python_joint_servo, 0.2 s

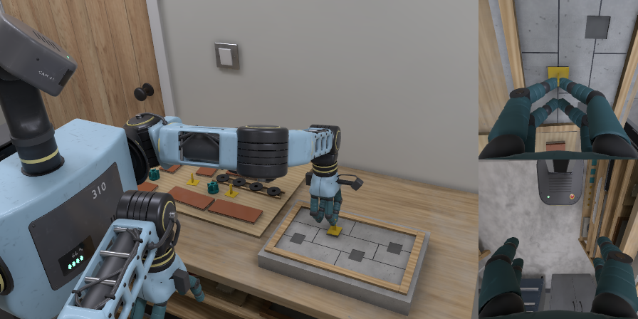R joints 91 23 -80 128 98 -98 15, 284 -20 212, 0 0 -100, 0 100 0, 112, tips 19 -66 131, 19 66 131, -19 66 131, -19 -66 131. L joints 100 -7 113 103 -91 -71 -4, 381 497 77, 8 -6 -99, 0 -100 6, 0, tips 19 7 130, 19 -7 130, -19 -6 130, -19 5 130. Torso joints 748. Base. Camera 676 -406 832, -44 73 -52, 88 47 -7
right.servo_j([1.595, 0.408, -1.389, 2.231, 1.707, -1.708, 0.264])
right.gripper.move(0.112)
right.move_thumb(0.019, -0.066, 0.131)
right.move_index(0.019, 0.066, 0.131)
right.move_middle(-0.019, 0.066, 0.131)
right.move_ring(-0.019, -0.066, 0.131)
left.servo_j([1.753, -0.127, 1.971, 1.794, -1.589, -1.233, -0.067])
left.gripper.move(0.000)
left.move_thumb(0.019, 0.007, 0.130)
left.move_index(0.019, -0.007, 0.130)
left.move_middle(-0.019, -0.006, 0.130)
left.move_ring(-0.019, 0.005, 0.130)
torso.move(0.748)
base.move(0.000, 0.000, 0.000)

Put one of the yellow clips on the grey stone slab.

left.servo_j([1.751, -0.118, 1.974, 1.794, -1.581, -1.231, -0.079])
left.move_thumb(0.019, -0.003, 0.126)
left.move_index(0.019, 0.008, 0.123)
left.move_middle(-0.019, 0.008, 0.123)
left.move_ring(-0.019, -0.008, 0.123)
